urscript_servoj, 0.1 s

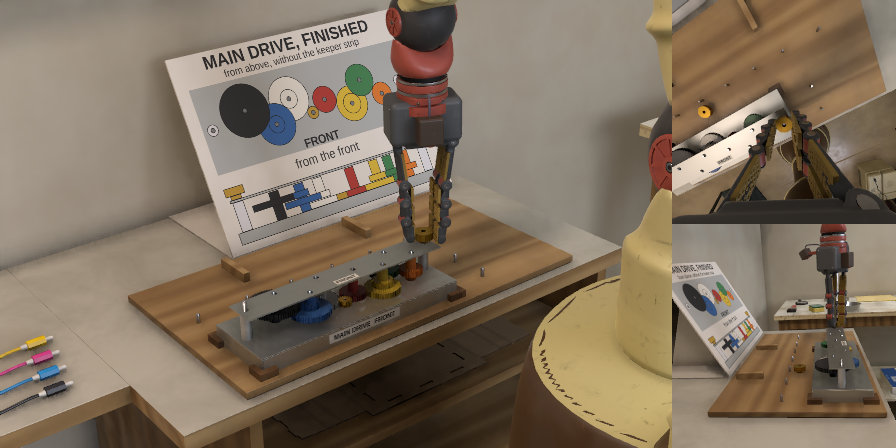R joints 28 15 34 99 -1 31 -163, 483 -240 102, 0 -1 -100, -69 -72 1, 23. Torso joints 267. Camera -222 885 732, 54 -72 -43, -81 -59 -3
servoj([0.4855, 0.2600, 0.5925, 1.7312, -0.0158, 0.5497, -2.8466])
rq_move(210)
set_torso([0.267])

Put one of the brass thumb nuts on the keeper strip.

servoj([0.4876, 0.2617, 0.5978, 1.7287, -0.0121, 0.5426, -2.4416])
rq_move(255)
